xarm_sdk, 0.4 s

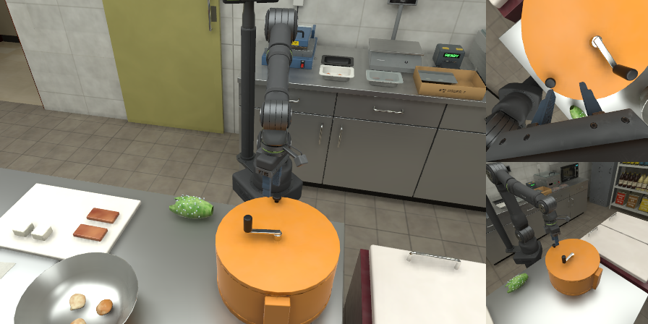R 292 -210 265, 4 -3 -100, 46 -89 5, 48. Camera 924 -699 951, -68 42 -60, 53 85 0
arm.set_servo_cartesian([292.4, -209.7, 264.9, 177.3, -1.4, 27.6])
arm.set_gripper_position(374)

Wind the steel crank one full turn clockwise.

arm.set_servo_cartesian([317.0, -262.8, 276.4, 178.5, 0.7, 75.5])
